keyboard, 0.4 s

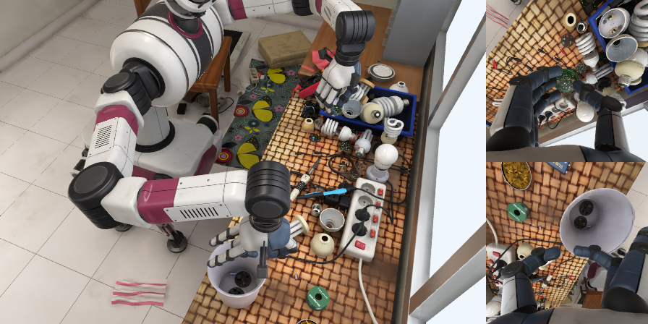R 41 698 334, 0 100 0, -100 0 1, 18, tips 0 -19 129, 23 103 129, 0 17 130, -23 103 129. L 255 666 768, 0 100 0, 90 0 44, 25, tips 0 18 144, 23 -16 145, 0 -24 147, -23 -16 145. Camera 844, 0 76 64, 100 0 0

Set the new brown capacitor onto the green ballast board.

R> d8 w2 e16 x1 L> x15
